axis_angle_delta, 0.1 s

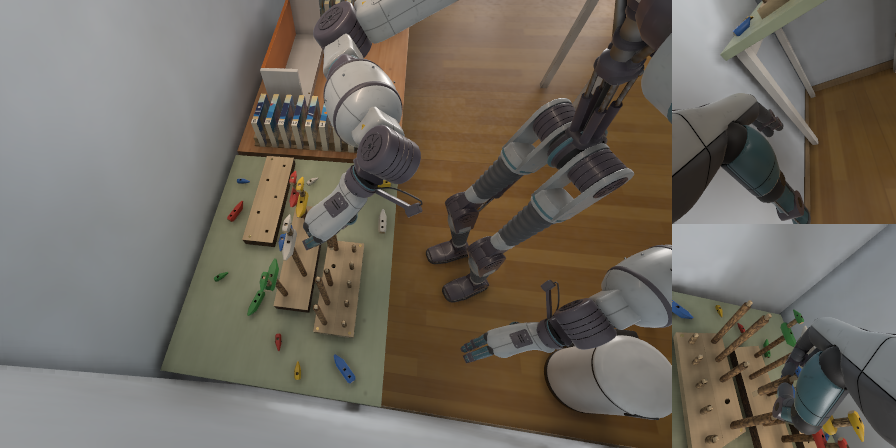R 602 79 961, 15 -21 -97, 95 31 8, 2, tips 24 40 133, 27 70 135, 9 56 79. L 250 382 652, 0 0 -100, -100 0 0, 119, tips 21 14 152, 30 -130 154, 6 -130 154. Base. Camera 618 406 1627, -6 -46 -89, -96 27 -8

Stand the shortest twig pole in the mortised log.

right position: -2.9 -3.7 4.9; rotation: -0.67 0.71 -0.22 0.4; gripper: 0.0; thumb: 0.0 0.6 -0.2; index: 0.1 -0.6 -0.3; middle: 0.0 0.0 0.0
left position: 0.0 0.0 0.0; thumb: 0.0 0.0 0.0; index: 0.0 0.0 0.0; middle: 0.0 0.0 0.0
base: 0.0 0.0 0.0
